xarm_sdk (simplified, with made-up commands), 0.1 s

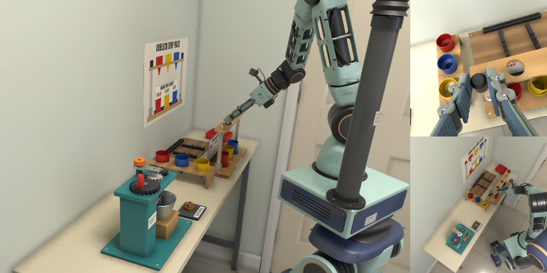R 488 17 233, 58 40 -71, 57 -82 0, 23. Camera -479 879 621, 74 -57 -34, -59 -81 7
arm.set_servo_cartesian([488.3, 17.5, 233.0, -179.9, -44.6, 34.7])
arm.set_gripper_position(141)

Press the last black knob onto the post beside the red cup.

arm.set_servo_cartesian([502.3, 27.3, 232.0, -180.0, -44.8, 34.7])
arm.set_gripper_position(0)
